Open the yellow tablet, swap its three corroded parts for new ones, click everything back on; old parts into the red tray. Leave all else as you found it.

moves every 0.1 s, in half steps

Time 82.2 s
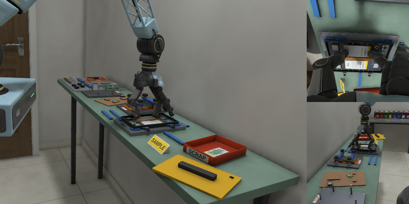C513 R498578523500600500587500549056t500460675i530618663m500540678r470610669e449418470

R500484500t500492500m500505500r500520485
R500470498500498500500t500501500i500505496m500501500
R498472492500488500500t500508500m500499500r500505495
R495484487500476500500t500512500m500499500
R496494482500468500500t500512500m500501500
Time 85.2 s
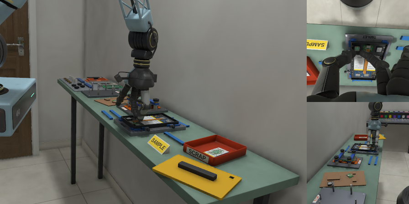C513 R491573500500600500451500587009t500482675i530624657m500515678r470623658e453412441

hold
hold
hold
R500512500
R498524500
R498526498
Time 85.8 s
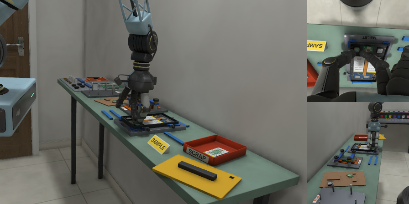C513 R491576501500600500451500587009t500482675i530624657m500515678r470623658e455413442

R498520498
hold
R500504500t500499501
hold
Rt500501501m500497500r500501499
Rt500503501m500495500
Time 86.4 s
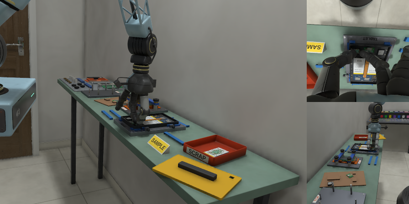C513 R490578500500600500451500587007t500484675i530624657m500515678r470623658e456414444

Rt500503501m500495500
Rt500504500m500495500
Rt500505500m500495500
Rt500504498i500499501m500492497
Rt500514493i500494505m500477488r500499501
Rt500524487i500493506m500464477r500495504
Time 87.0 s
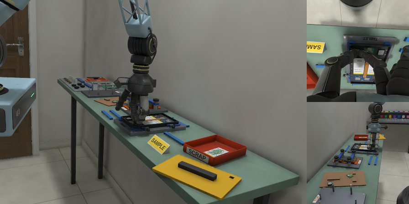C513 R490578500500600500451500587000t500487676i530623659m500510679r470622659e456414443

Rt500527485i500492506m500460474r500491507
Ri500492506r500492506
Ri500492506r500492506
Ri500492505r500492505
Ri500492505r500492505
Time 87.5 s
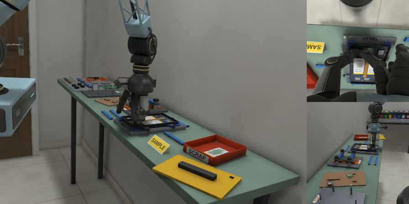C513 R490578500500600500451500587000t500487676i530610668m500510679r470610669e456414443

Ri500492505r500493504
Ri500492505r500493504
Ri500492504r500494503
hold
Rr500496502
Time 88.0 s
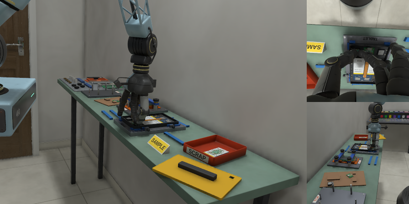C513 R490578500500600500451500587000t500487676i530597675m500509679r470599675e456414443

R500500500i500497501r500496502
R500496500
R500490500
R500486500
R500480500
R500478500
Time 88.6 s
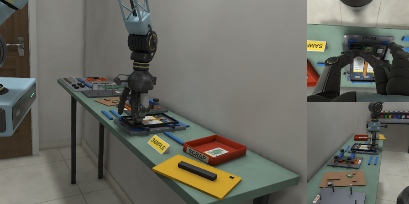C513 R490575501500600500451500587000t500487676i530595676m500509679r470596676e455413442

R500482498
Rr500498500
hold
hold
R519496494
